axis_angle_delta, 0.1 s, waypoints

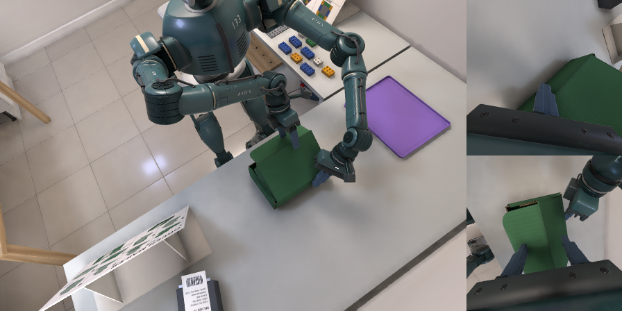R 444 30 980, 42 1 -91, 91 0 42, 66. L 586 43 869, 1 -57 -82, -71 -58 39, 0. Base. Camera 777 -252 1765, -44 12 -89, 51 85 -14

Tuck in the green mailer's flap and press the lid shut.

right position: 2.4 0.0 -3.6; rotation: -0.01 1.00 0.01 7.9; gripper: 6.5
left position: -0.3 -0.1 -0.2; rotation: 0.17 0.73 -0.66 0.5
base: 0.0 0.0 0.0
